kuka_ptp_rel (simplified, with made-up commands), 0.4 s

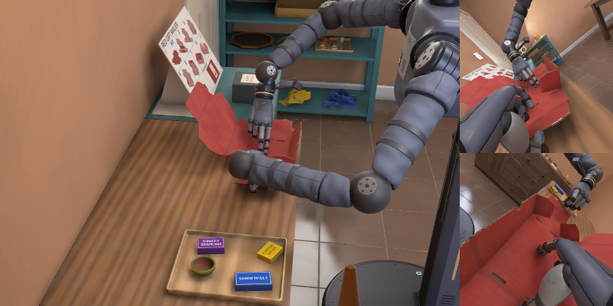R joints 70 41 -101 88 111 -39 -65, 497 -107 816, 6 3 -100, -5 100 2, 96, tips 16 -10 123, 23 105 125, 6 104 125, -10 40 66, -22 39 60. L joints 31 41 -37 82 105 -73 -80, 491 169 851, -1 -34 -94, 3 94 -34, 27, tips 16 -18 106, 16 -76 108, 6 -44 74, -10 -40 66, -21 -39 60. Torso joints 729. Base. Camera 360 1552 1763, 13 -85 -51, -99 -15 0

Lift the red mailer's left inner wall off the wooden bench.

R: PTP_REL {A1 0.03, A2 -0.02, A3 -0.03, A4 0.03, A5 -0.03, A6 0.01, A7 0.06}
R: GRIP(83.9)
R: SET_middle({middle_x 0.0, middle_y 0.2, middle_z -1.2})
L: PTP_REL {A1 0.41, A2 0.16, A3 0.04, A4 0.88, A5 -0.20, A6 -0.11, A7 1.20}
L: GRIP(26.7)
L: SET_thumb({thumb_x 0.0, thumb_y 1.5, thumb_z 0.5})
